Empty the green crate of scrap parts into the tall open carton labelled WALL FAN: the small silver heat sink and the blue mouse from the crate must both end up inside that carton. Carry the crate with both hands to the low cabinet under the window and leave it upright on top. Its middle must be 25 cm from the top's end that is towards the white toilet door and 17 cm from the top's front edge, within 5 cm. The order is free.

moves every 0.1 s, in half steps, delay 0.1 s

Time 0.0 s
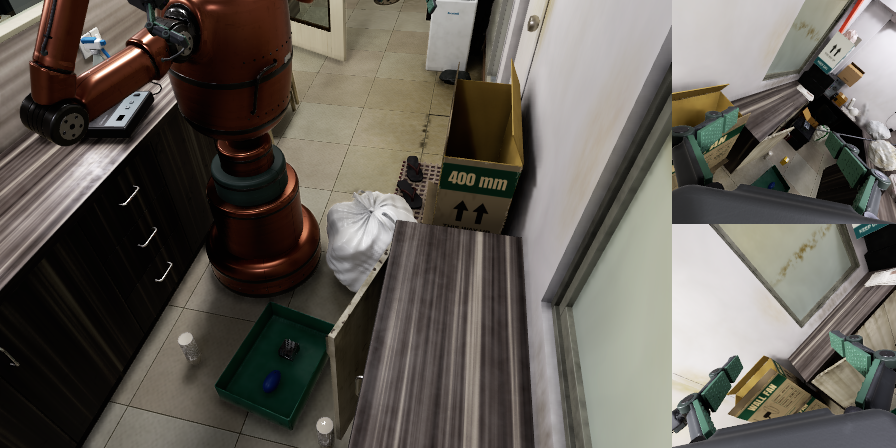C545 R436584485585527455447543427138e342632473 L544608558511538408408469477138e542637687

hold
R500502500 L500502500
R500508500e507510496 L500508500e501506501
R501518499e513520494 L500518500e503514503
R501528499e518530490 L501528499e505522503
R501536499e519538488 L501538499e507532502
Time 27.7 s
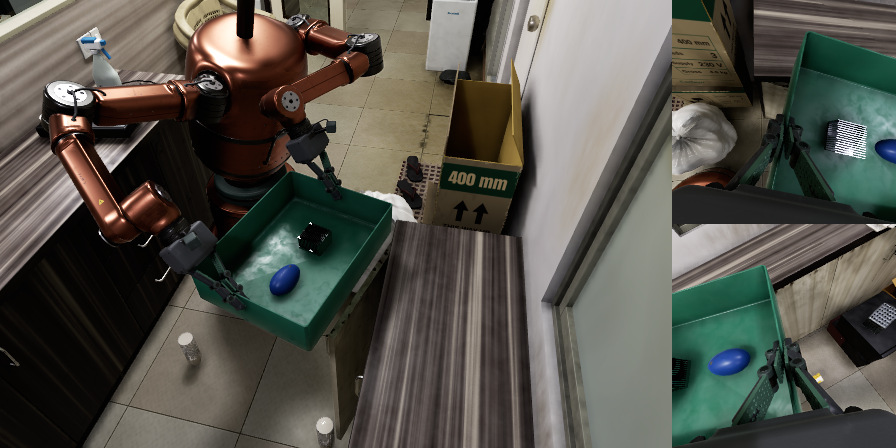C545 R446698394558575467451500413003e348632479 L498698481546585474451500413003e518646573

R628482466497492497500 L607484479499492499500
R629486473497492497500 L611490486500492500500
R630490477497492497500 L612494490500492500500
R631494481499494499500 L612496493500492500500
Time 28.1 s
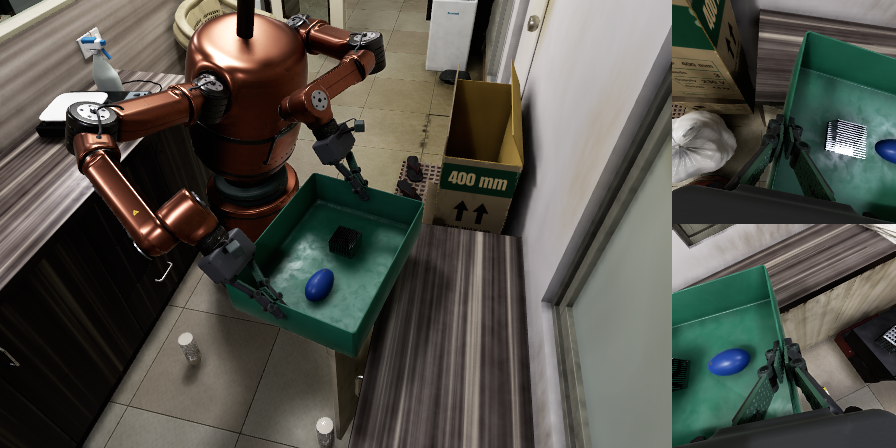C545 R469695387560575471455500411003e365638466 L516695476547585477455500411003e520646574

R631496481499494499500e613532455 L611500495500492500500
R633498483497494497500e617530462 L612502496500492500500
R631500481497494497500e622528471 L611504495500492500500
R630504483496494498500 L611506495500492500500
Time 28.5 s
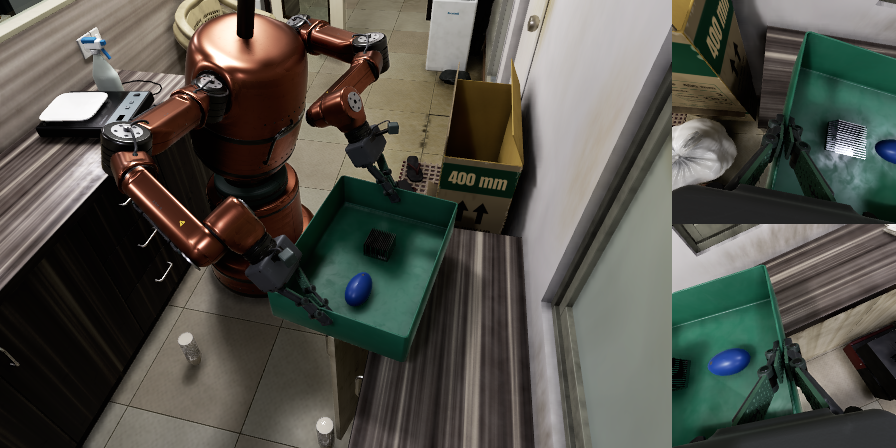C545 R493696383560575474460500409003e386644457 L535696474548585479460500409003e522648576

R630508483497494500500 L611512495500492500500
R630514483499494499500 L609518496499494501500
R627520483497492497500 L606524496499494501500
R614528483497494497500 L595530495500494500500
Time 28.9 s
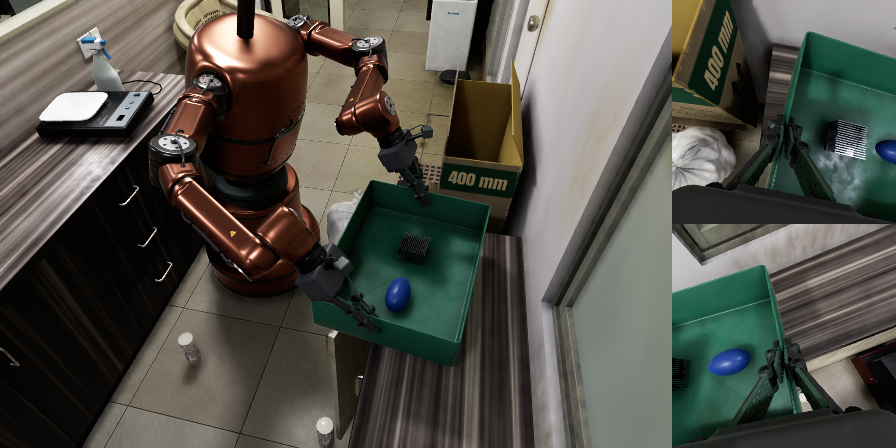C545 R516698380560576477464500407003e411651454 L555698473548586482464500407003e521651574

R597536485496496498500 L581538494500494500500
R569540489 L557540497500496500500
R546538494497498497500 L538542501e425528455
R526530499e569552535 L520532501500498500500e431522465
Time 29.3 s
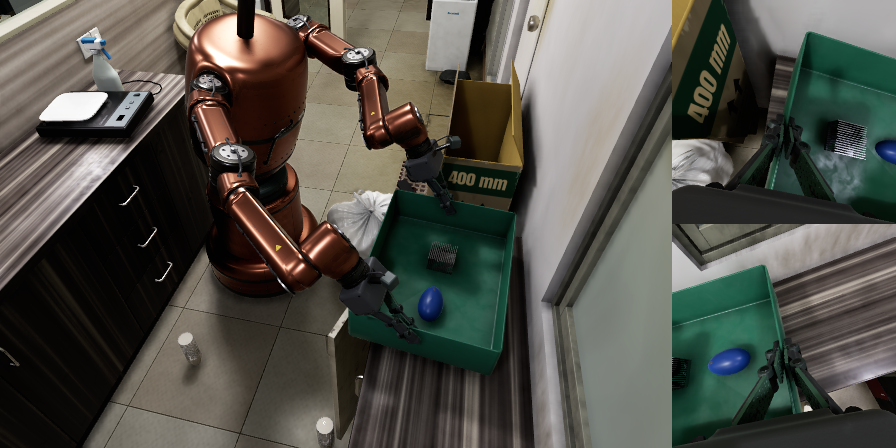C545 R535705377561577479467500406003e440661460 L570706471548586483467500406003e513656568

R514522498e527538518 L507524502e450516478
R506516497e490524498 L500514503e479508492
R500508497e486514496 L499506501e492502500
Re487508498 Le497498503
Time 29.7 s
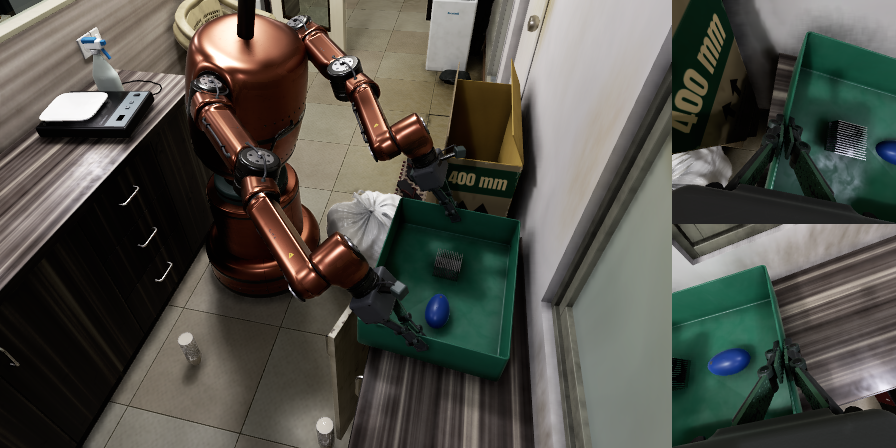C545 R538711377561576479468500405003e449668464 L573712471548586484468501405003e504660564

Re490506501
hold
hold
hold
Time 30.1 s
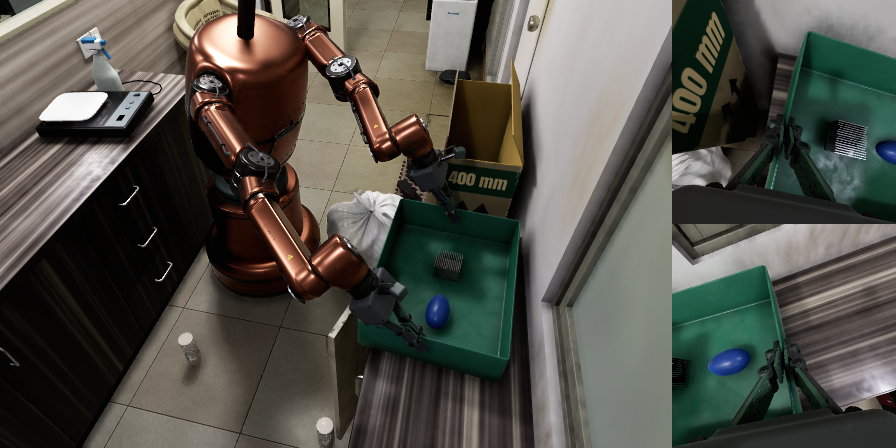C545 R538711377562576479468500405003e448668463 L573712471548586484468500405003e504660563

R499504499 L499504501
R499510499 L499510501e512506508
R499512499 Le515506508
L499512501
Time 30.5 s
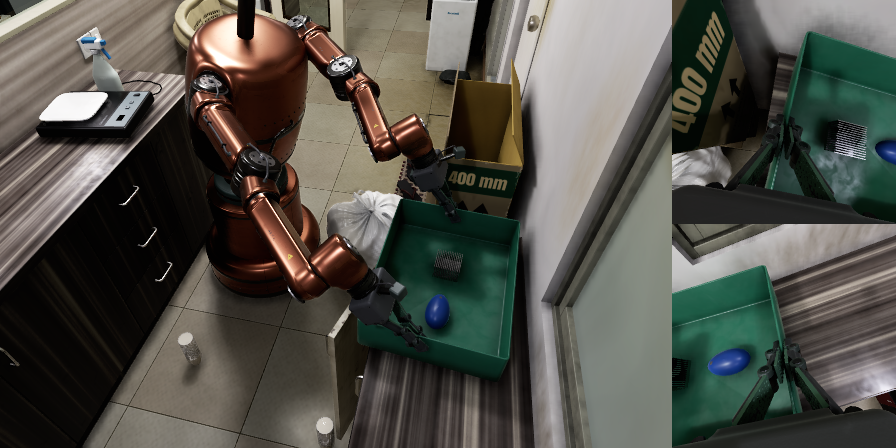C545 R538711377562575479468500405003e449669464 L573712471548586484468500405003e505660564

hold
hold
hold
R500514497500500500526 L501516501500500500526
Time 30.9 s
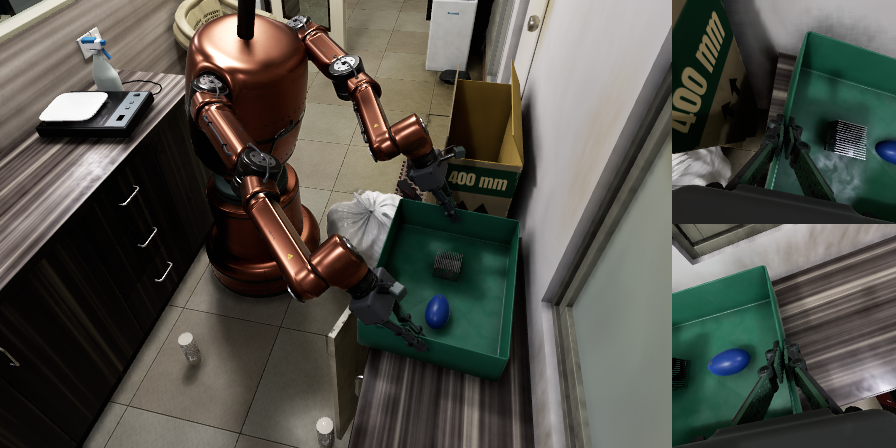C545 R538711377562575479467500405003e449669464 L573712471548586483468500405003e506660564

Le501504501
Le497502500
R501494501499500499500 L499494501e490496498
hold
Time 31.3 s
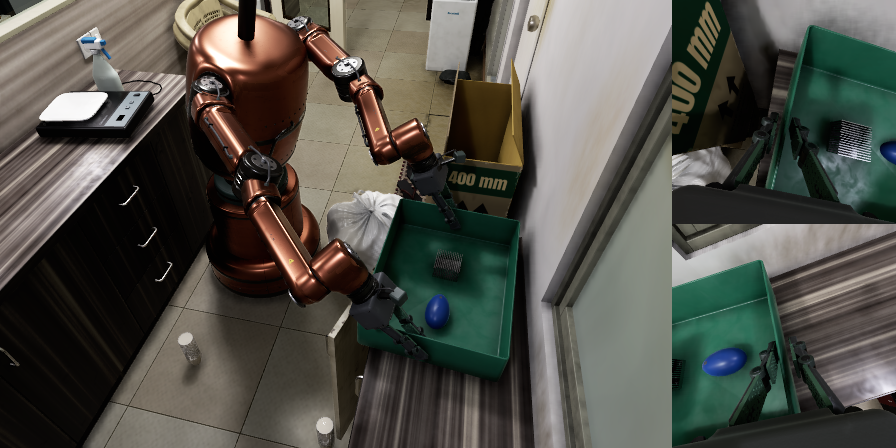C545 R538714376562576479467500405025e449671464 L573714471548586484468500405027e508661565

L499498501500500500500
R496496501e479486489 L494496503e526490511
R493476504e453462475 L488478505e555472528
R486454505 L482456510
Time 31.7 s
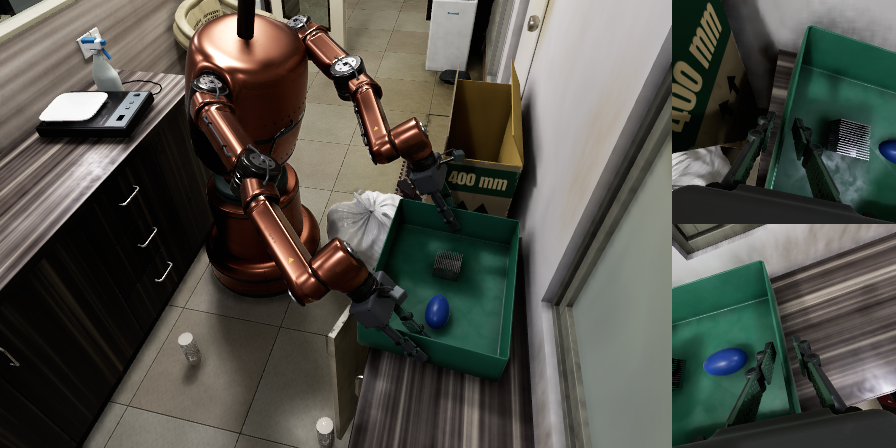C545 R538714376562576479467500405032e449670464 L573714471548586484468500405032e507661565

R480430510 L467430517
R471414513 L452408522
R469402520 L432410535500494500500
R470400530501500501540 L415428552499490499500
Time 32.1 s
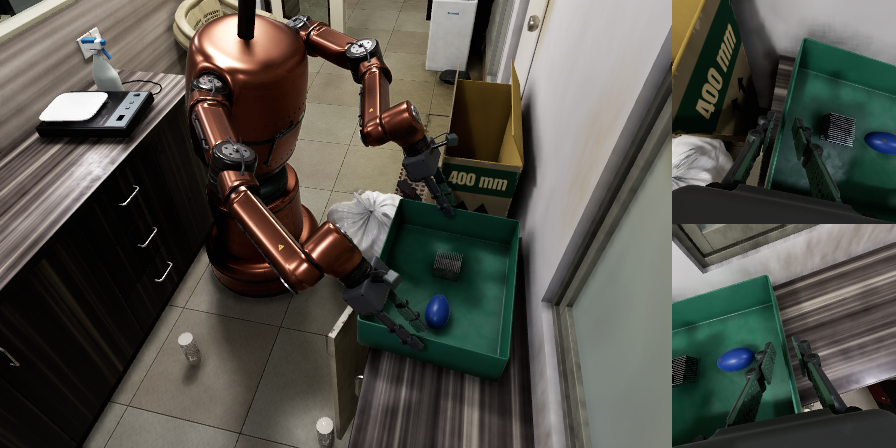C545 R534702377562575478467499406032e437660458 L567701473549586484468500405032e518651572

R489422553503498506540 L408460572499484496500e554444557
R511452578505498509540 L413482589499480496500e552452558
R533482599505498512540 L432494610500478497500
R541500603505498512540 L457498625500478500500
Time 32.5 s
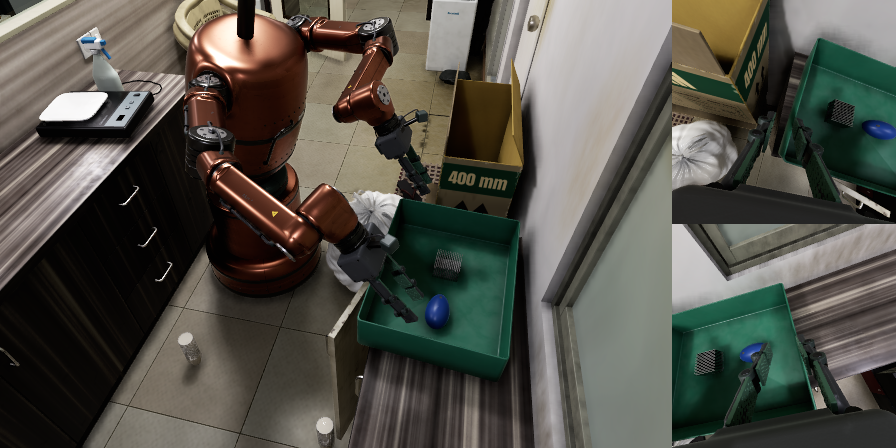C545 R533689388560578480468500405049e428647457 L551694486553584487477500403032e528641582

R547512603505498512540 L483496634500480503500
R548516602507498510539 L498496639500482506500
R548520602505498512500e529476514 L507496639501482507500e563482602
R550520600505498512500e533476516 L510498639502484509500e554484602
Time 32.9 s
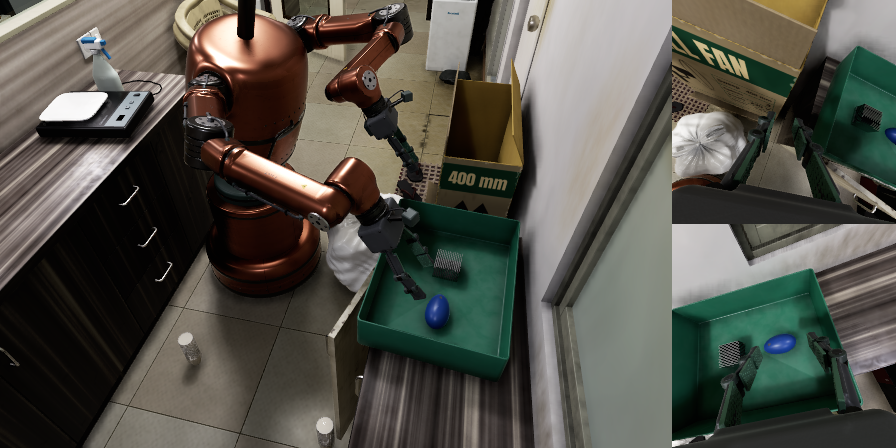C545 R541691406554582482468500405084e428641458 L547693509554584492488498401032e540636597

R551518602504498510500e539476519 L514496638502484509500e550484606
R550516600504498510500 L515496637502484509500e545490610
R548514602504500510500 L520496636501484507500e538490611
R548510602502502509500 L520494633501486507500
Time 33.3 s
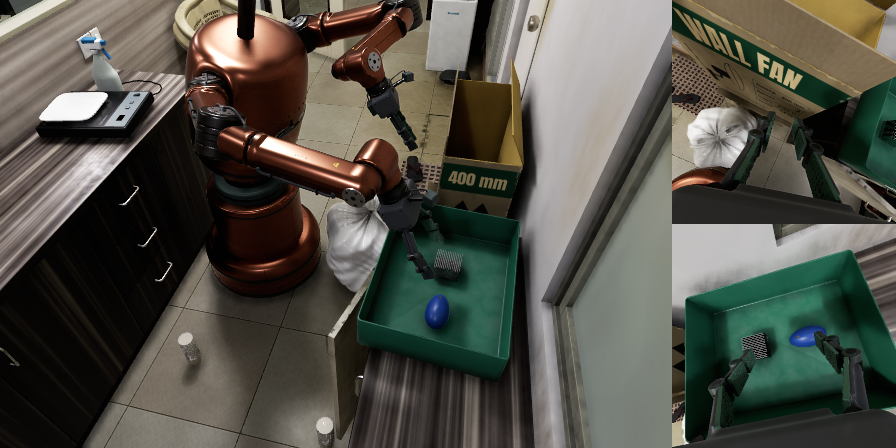C545 R550695424549586485469501405101e435637462 L550692534551586496497497400032e550634617

R542506591501502507500 L518496618501488507500
R534502577500502506500 L515496597501490507500
R521498551 L509498561501492504500
L504500531
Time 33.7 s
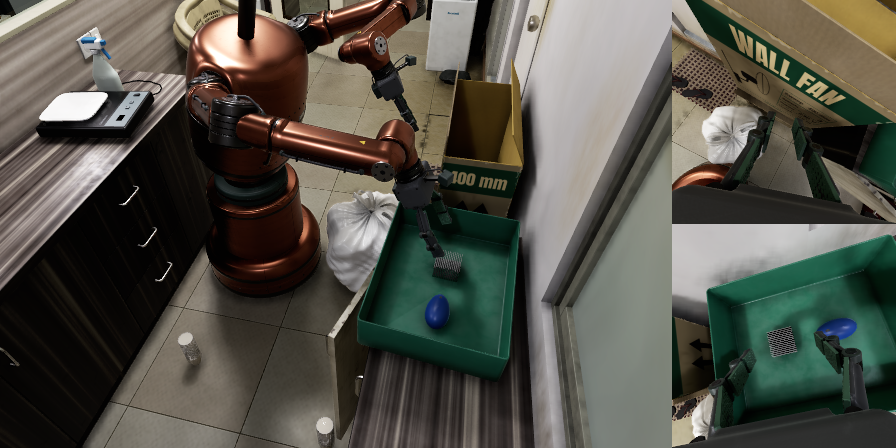C545 R558696439545588484468499405101e442634466 L553691554548588498504496400032e555633636

L501500510
hold
hold
hold
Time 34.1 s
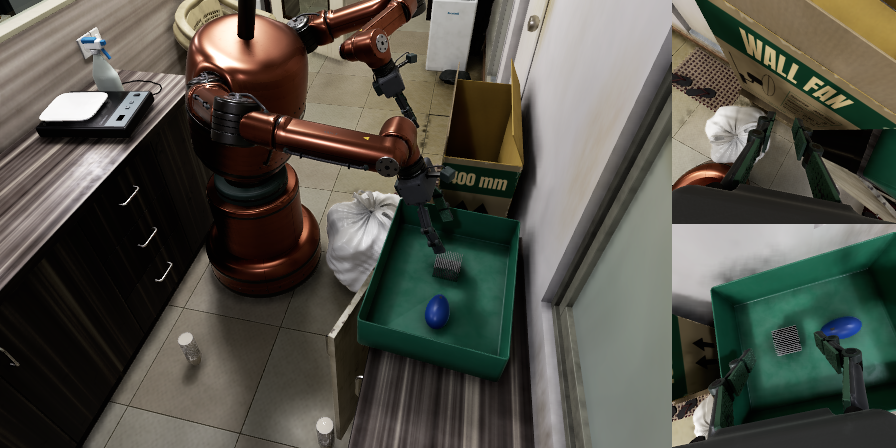C545 R558696441544588484468499405101e443633466 L553691556548588499505497400032e555633640

hold
R504516499500502500500 L502500517501498501500
R510534499 L507498537500496503500
R519562497500504500500 L512496564500494503500
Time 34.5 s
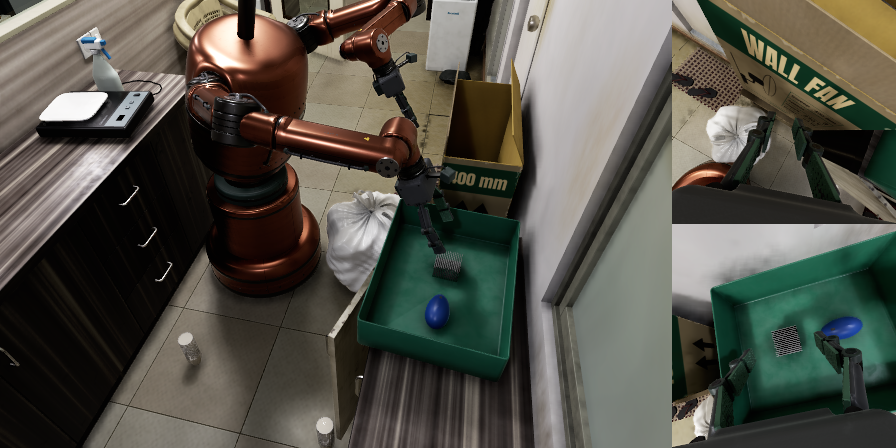C545 R559697441544588484467500405101e444633466 L553691557547588500506497400032e555633640

R523580496 L517494584498492504500
R523584493 L519494599500492506500e497494602
R522578494501502499500 L520494606500490506500e491494613
R517564495 L520494606500490506500e484494611
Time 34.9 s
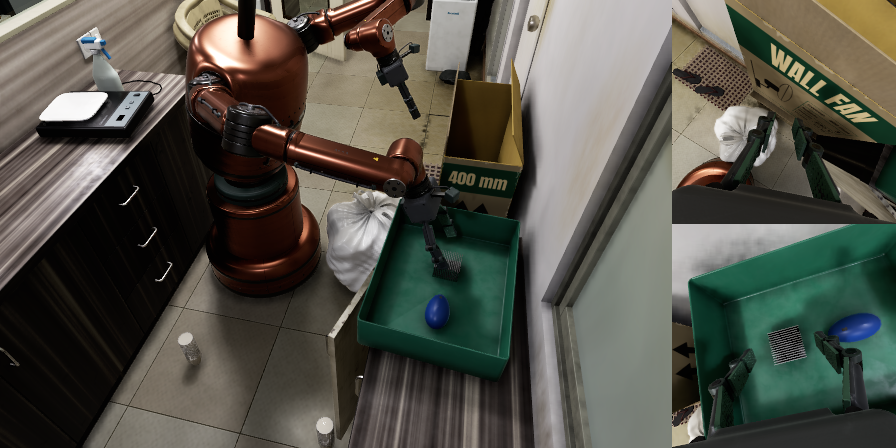C545 R563711440544589484466500406101e448640467 L557691572545589501510496401032e556632654

R513554496 L517496600500490506500e482500605
R510544496 L515496583501492504500e481500587
R509536498 L511496563500494503500e481496566
R506522497 L505498536501496501500e490498536
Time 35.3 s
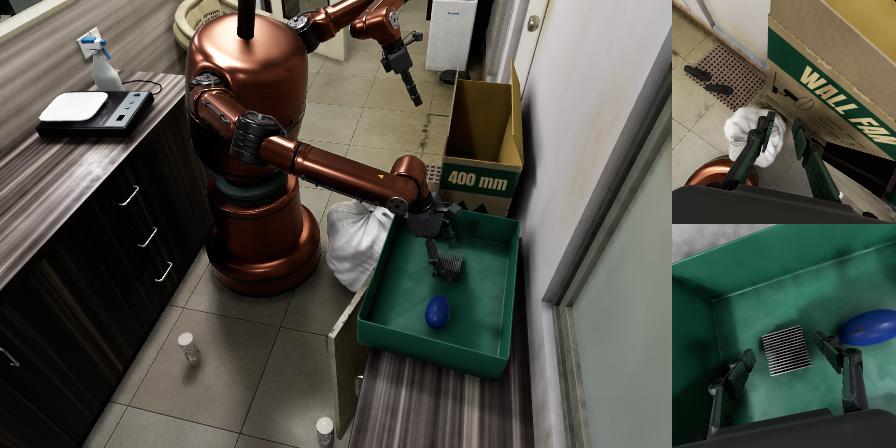C545 R565721439544588484465501406101e452646467 L560690589542591503516496401032e553632673

hold
hold
R499498501499502499460 L500498500
R499498501500502500460
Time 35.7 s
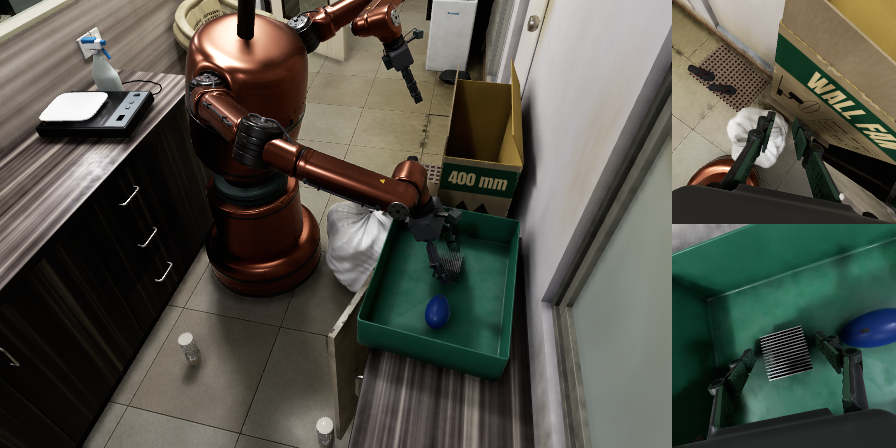C545 R566723439544588484465501406101e453648468 L560690592542591504517496401032e551632677

R499498501500500500460
R500500500500500500460
R500500500500500500464
hold
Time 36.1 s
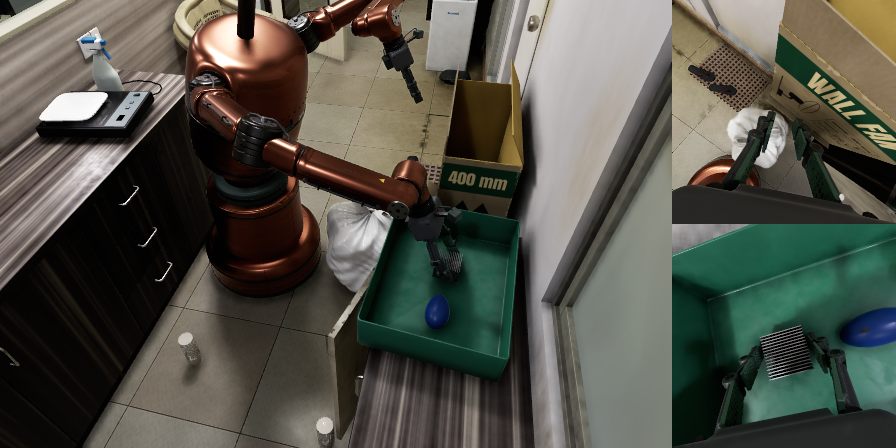C545 R566723439544588484465500406073e453648467 L560690592542591504517497402032e551632677

hold
hold
hold
hold
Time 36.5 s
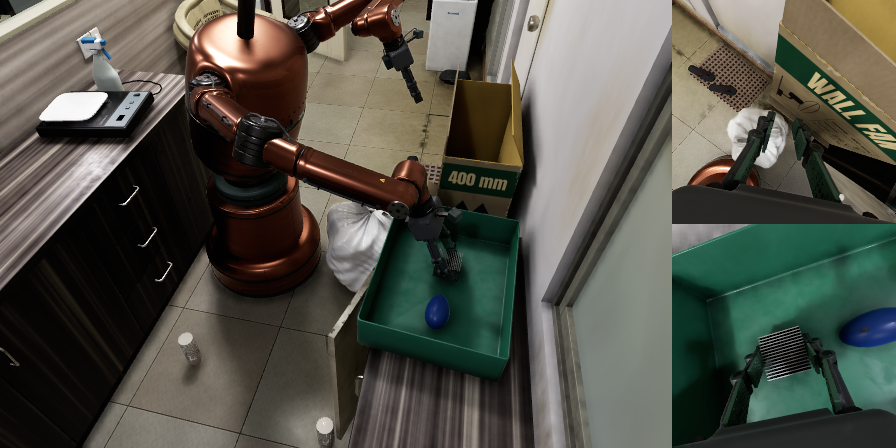C545 R566723439544588484465500406062e453648468 L560690592542591504517497402032e551632677

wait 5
R499500501
hold
hold
R502478509500498500500
R503454519
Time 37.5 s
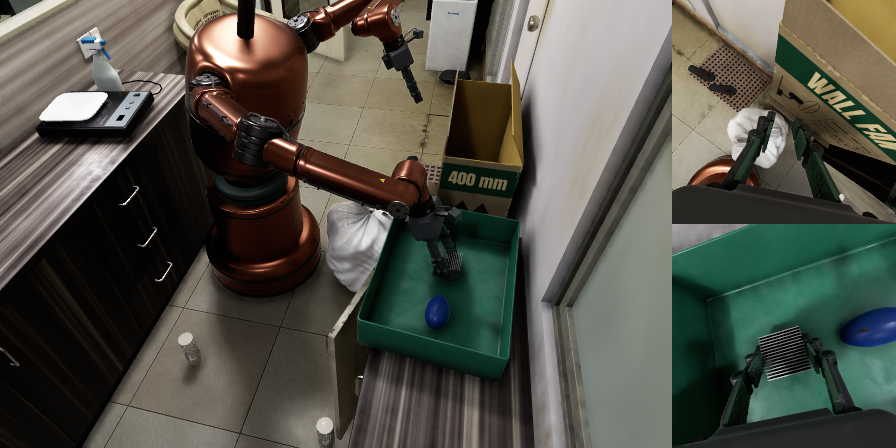C545 R566723439544588484465500406062e453648468 L560690592542591504517497402032e551632677

R509418534499496501500
R513396550500496503500
R522388566501494501500
R529392577500494500500
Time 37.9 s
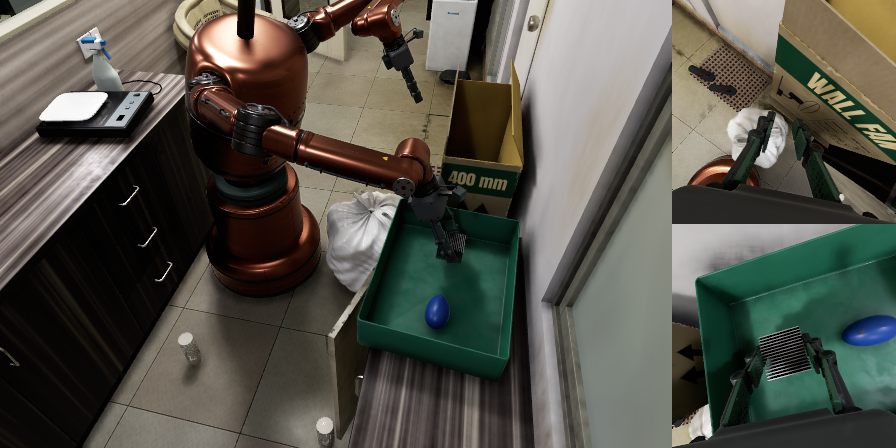C545 R568709445544589485467500406062e453642469 L560689592542591504517497402032e551632677

R534396583499494499500
R535400587499494499500e522444539
R536404591499494499500
R539412594497492497500
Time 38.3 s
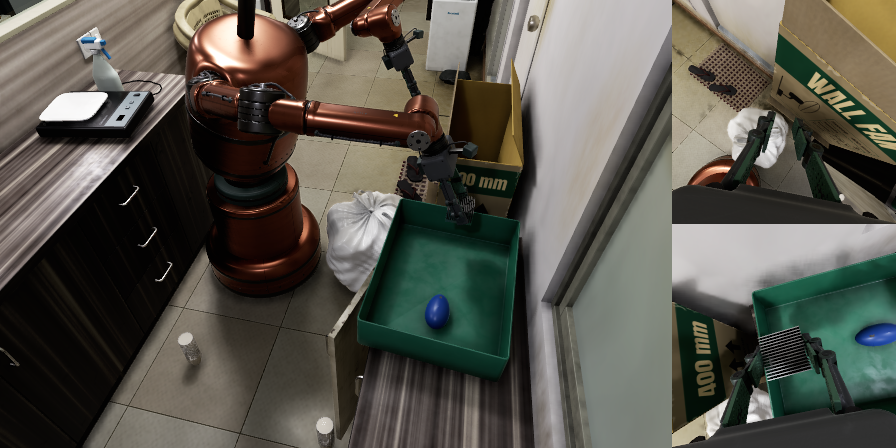C545 R574691460545588486471500404062e456632475 L560690592542591504517497402032e551632677

R540414598497492497500
R539418600499492499500
R538422605499490501500 L499500501
R537430610500488506500
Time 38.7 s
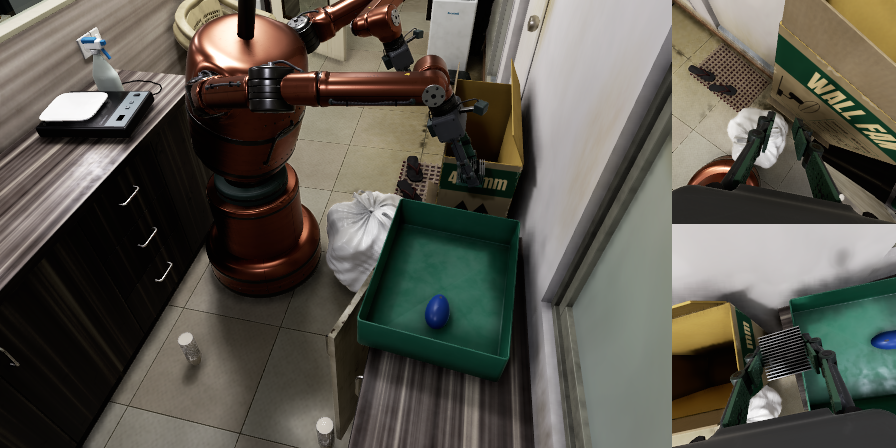C545 R581677478546588487475499403062e462625483 L560690592542591504517497402032e551632677

R534442615499486511500
R530456621499484517500
R526490622500482524500
R523522619503484527500
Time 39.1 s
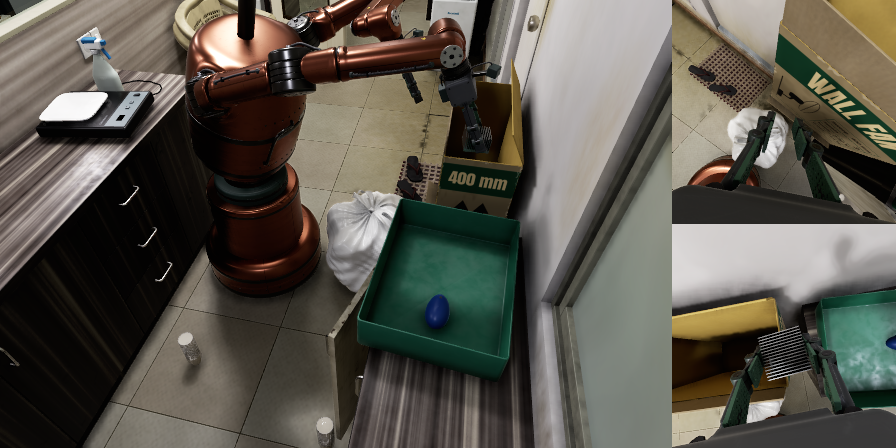C545 R587667498540591491484497401062e473621497 L560690592542591504517497402032e551632677

R523560606507488526500
R522580590509496519500
R520584570511500512500
R518576553510504508500
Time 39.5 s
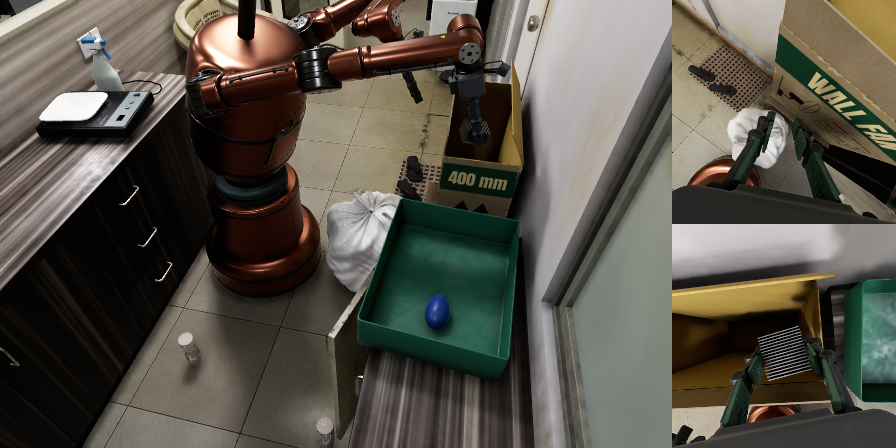C545 R591678517526596497491499400062e487630515 L560690592542591504517497402032e551632677

R515562538510504505500
R511548528
R506528516503502500500
R501510507
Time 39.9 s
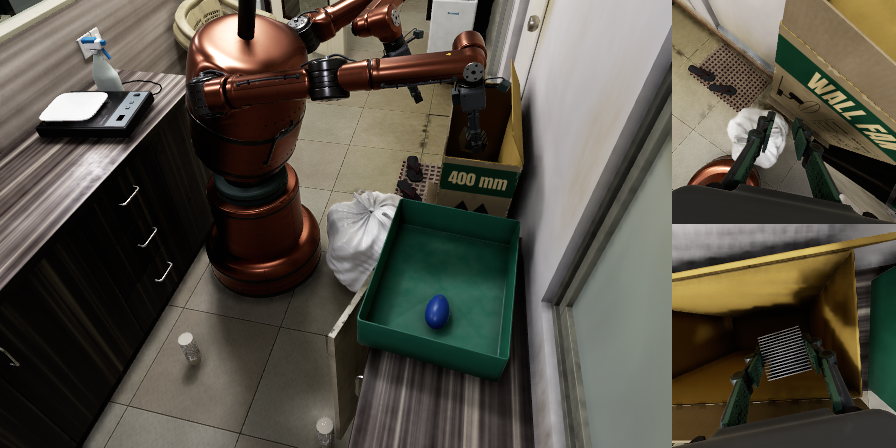C545 R594689524523597501489504401062e493640521 L560690592542591504517497402032e551632677

hold
hold
hold
hold
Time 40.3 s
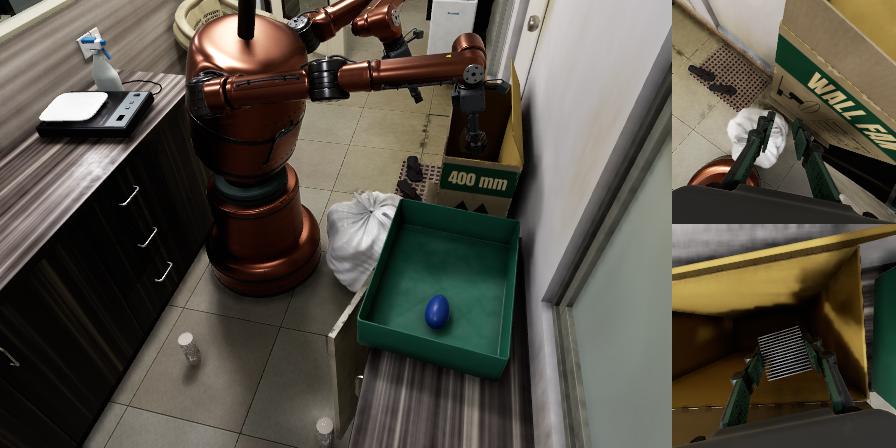C545 R594690524524597501488504401062e493640521 L560690592542591504517497402032e551632677

hold
R496496498
hold
hold
hold
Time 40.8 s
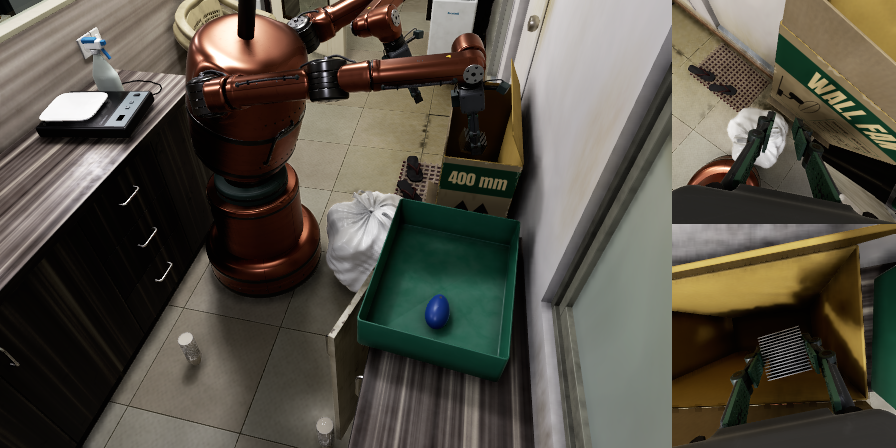C545 R594690524524597501488504401062e492640520 L560690592542591504517497402032e551632677

hold
R500498500500500500516
hold
hold
hold
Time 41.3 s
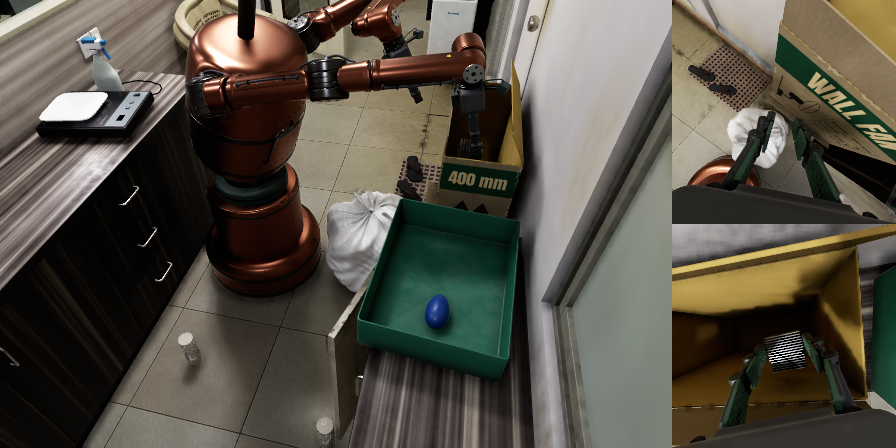C545 R594690524524597501488504401069e492640521 L560690592542591504517496402032e551632677

hold
hold
hold
hold
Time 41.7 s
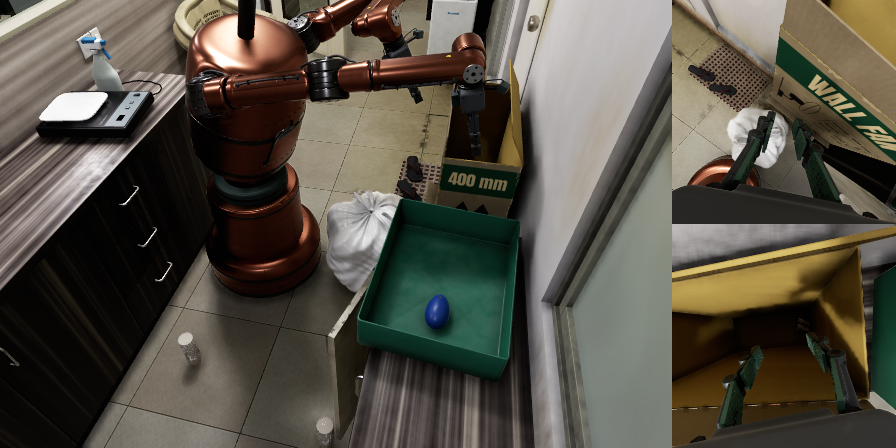C545 R594690524524597501488504401078e492640521 L560690592542591504517497402032e551632677

R492478491501506501500
R484456477503510500500
R473428455506516497500
R463416431506518495500
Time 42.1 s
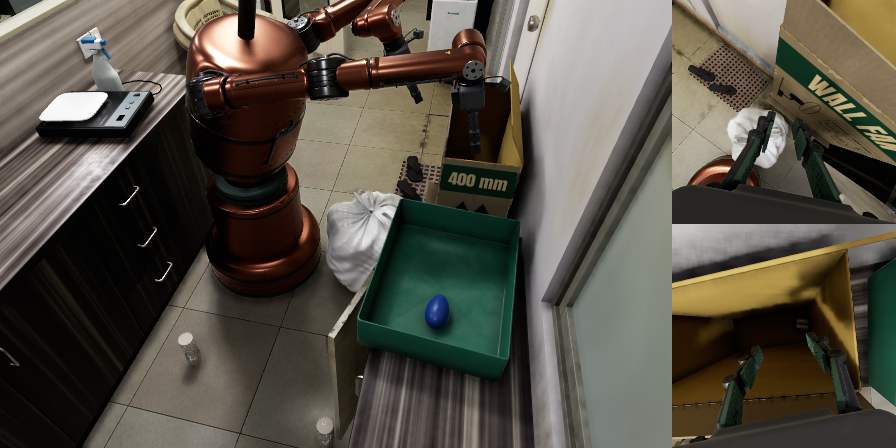C545 R593685521523597501485505401078e492639520 L560690592542591504517496402032e551632677

R455424408506518492500
R450442394508514490500
R448468383506508489500e421464391
R450488376506504486500e418476391
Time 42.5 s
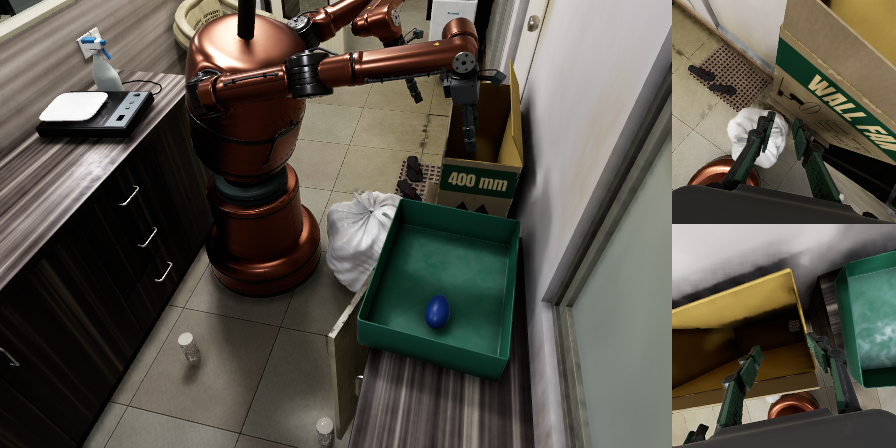C545 R585673505529596503475510404078e482629506 L560690592542591504517496402032e551632677

R450510373504500486500e415494396
R453522376504498486540
R453532376502496487540
R454534377501496489540
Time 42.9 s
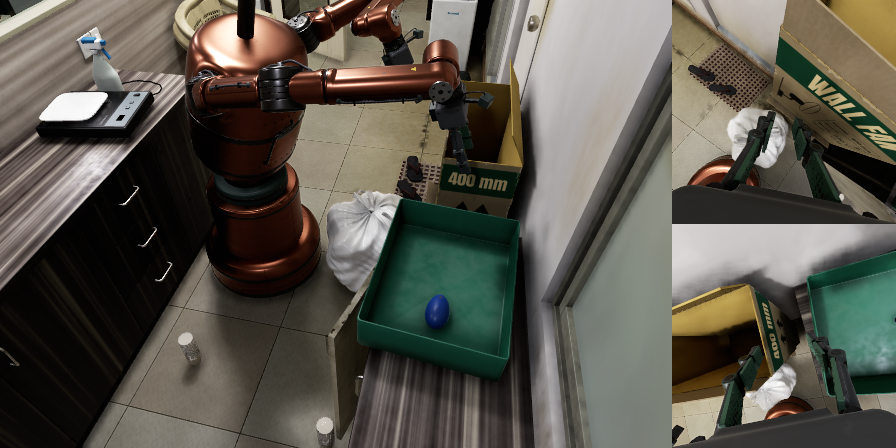C545 R576675483537593505476515404081e468627487 L560690592542591504517496402032e551632677

R454536377498498489540
R454536377495502491540
R453538379495504494534
R453536379493506495500
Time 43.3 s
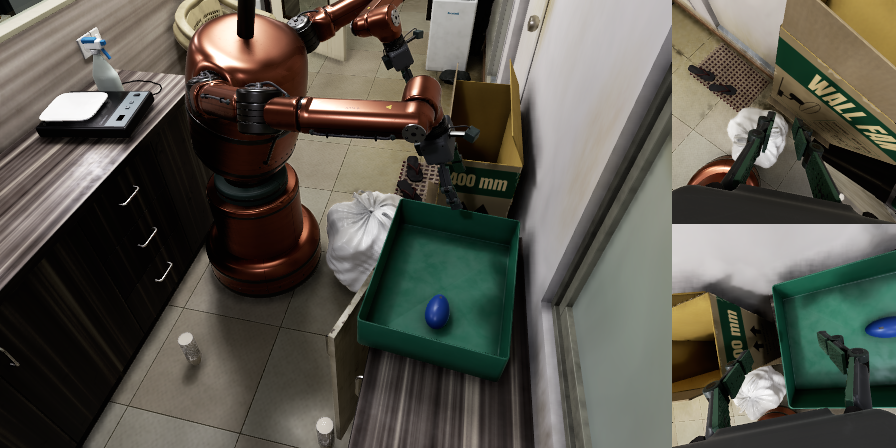C545 R568681461543590504477515404114e456632474 L560690592542591504517496402032e551632677

R451538377492506497500
R451538377489508497500
R450540378489508499500
R451540380489510499500
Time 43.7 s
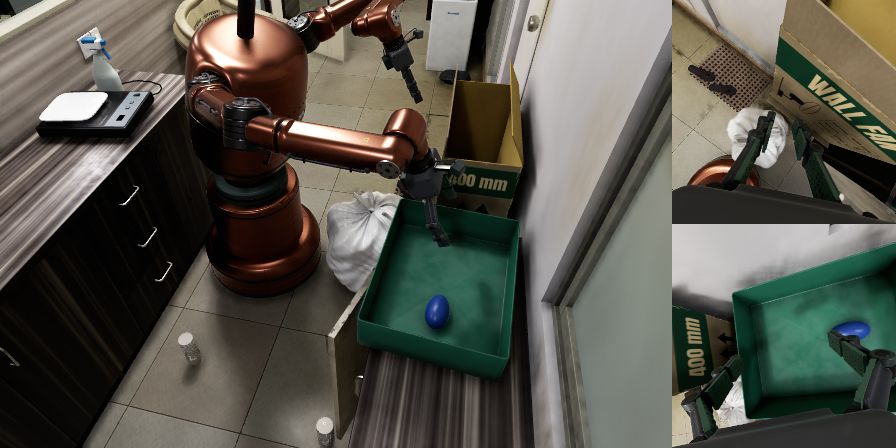C545 R560688439545589497474510404134e448637468 L560690592542591504517496402032e551632677

R451540380487510501500
R452538384487512501500
R459532400487510501500
R466524420490508501500
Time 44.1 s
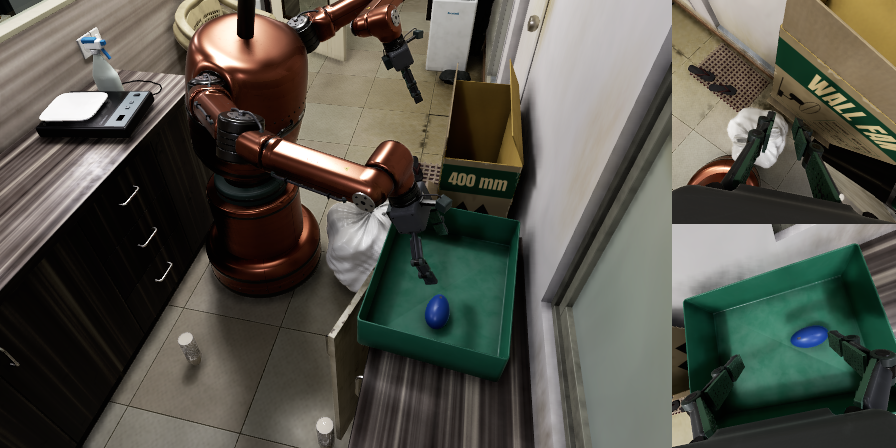C545 R551696417544589489468503405134e444642464 L560690592542591504517496402032e551632677

R480514454
R491506478497504500500
hold
hold
